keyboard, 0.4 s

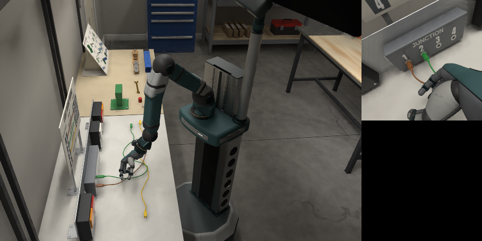R -217 1166 1112, -8 58 -81, -75 50 43, 19, tips 15 23 124, 15 71 125, 7 43 74. Base. Camera 1256, 2 59 81, 100 -4 0

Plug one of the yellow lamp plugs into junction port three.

> d31 f11 s35 i4 q14 j7
